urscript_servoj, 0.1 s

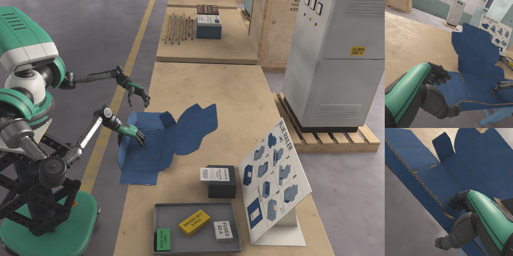R joints 64 38 -64 119 36 -81 53, 494 -41 16, 2 1 -100, 96 29 2, 80, tips 15 -1 124, 22 94 125, 4 94 125, -13 95 122, -28 96 107. L joints 3 51 10 119 83 -49 38, 499 220 80, 11 -83 -54, -99 -12 -2, 62, tips 15 -10 124, 21 -87 126, 4 -86 125, -13 -87 122, -27 -88 109. Torso joints 204. Base. Camera 745 -1350 1012, 2 83 -56, 100 0 4
servoj([1.1172, 0.6693, -1.1089, 2.0755, 0.6305, -1.4136, 0.9222]) # right
rq_move(43) # right
set_thumb([0.015, -0.001, 0.124]) # right
set_index([0.022, 0.094, 0.125]) # right
set_middle([0.004, 0.094, 0.125]) # right
set_ring([-0.013, 0.095, 0.122]) # right
set_little([-0.028, 0.096, 0.107]) # right
servoj([0.0495, 0.8819, 0.1681, 2.0797, 1.4568, -0.8559, 0.6584]) # left
rq_move(92) # left
set_thumb([0.015, -0.010, 0.124]) # left
set_index([0.021, -0.087, 0.126]) # left
set_middle([0.004, -0.086, 0.125]) # left
set_ring([-0.013, -0.087, 0.122]) # left
set_little([-0.027, -0.088, 0.109]) # left
set_torso([0.204])
set_base([0.000, 0.000, 0.0000])

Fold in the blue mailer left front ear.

servoj([1.1103, 0.6589, -1.1200, 2.0445, 0.6463, -1.4109, 0.9121]) # right
rq_move(49) # right
set_thumb([0.015, 0.001, 0.125]) # right
set_middle([0.005, 0.093, 0.128]) # right
set_ring([-0.012, 0.096, 0.122]) # right
servoj([-0.1559, 0.7020, 0.2962, 2.1167, 1.6260, -0.7944, 0.5074]) # left
rq_move(90) # left
set_thumb([0.015, -0.008, 0.124]) # left
set_index([0.021, -0.085, 0.126]) # left
set_middle([0.003, -0.085, 0.125]) # left
set_base([0.000, 0.000, 0.0003])
